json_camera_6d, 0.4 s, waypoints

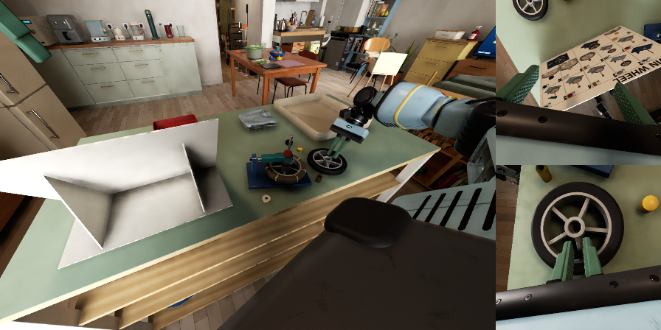R 323 -43 629, -42 85 33, -64 -53 56, 15. L -348 -166 236, 7 51 86, 97 16 -18, 110. Base. Camera 430, 0 -73 -68
{"right": {"position": [0.323, -0.043, 0.629], "rotation": [-0.646, -0.023, -0.763, -0.637, -0.534, 0.556], "gripper": 0.015}, "left": {"position": [-0.348, -0.166, 0.236], "rotation": [0.227, -0.847, 0.480, 0.971, 0.160, -0.176], "gripper": 0.110}, "base": [0.000, 0.000, 0.000]}

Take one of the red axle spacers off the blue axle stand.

{"right": {"position": [0.295, -0.080, 0.577], "rotation": [-0.640, -0.020, -0.768, -0.644, -0.530, 0.551], "gripper": 0.040}, "left": {"position": [-0.348, -0.166, 0.235], "rotation": [0.227, -0.847, 0.480, 0.971, 0.161, -0.176], "gripper": 0.110}, "base": [0.000, 0.000, 0.000]}
